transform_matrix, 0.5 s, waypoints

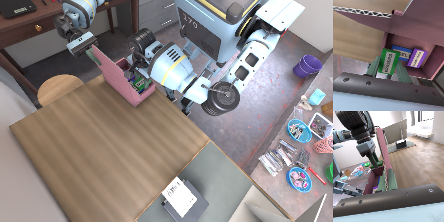R 551 -153 911, -8 98 -18, 99 7 -9, 3. L 462 11 869, 0 1 -100, 7 -100 -1, 44. Base. Camera 741 332 1448, -40 -23 -89, -71 69 15
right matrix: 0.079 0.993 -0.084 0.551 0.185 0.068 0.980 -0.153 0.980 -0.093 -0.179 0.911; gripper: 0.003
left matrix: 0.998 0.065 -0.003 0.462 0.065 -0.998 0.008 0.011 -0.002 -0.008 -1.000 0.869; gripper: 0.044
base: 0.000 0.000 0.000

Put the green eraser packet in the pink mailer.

right matrix: 0.079 0.993 -0.085 0.551 0.184 0.069 0.980 -0.153 0.980 -0.093 -0.177 0.911; gripper: 0.000
left matrix: 0.998 0.064 0.001 0.465 0.064 -0.998 0.002 -0.028 0.001 -0.002 -1.000 0.807; gripper: 0.038
